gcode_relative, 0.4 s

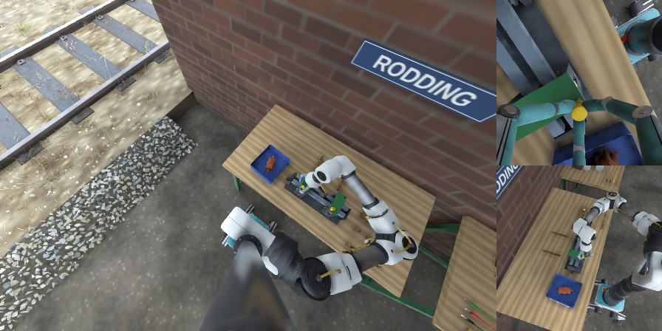R 396 -79 176, -2 6 -100, -50 86 6, 9, tips 0 -12 199, 9 5 199, -9 5 200. Base. Camera 23 27 1120, 28 22 -93, 61 -79 0

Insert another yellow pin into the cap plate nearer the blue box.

G91 G1 X0.3 Y-0.6 Z-14.5 A0.0 B0.0 C0.0 S0.0
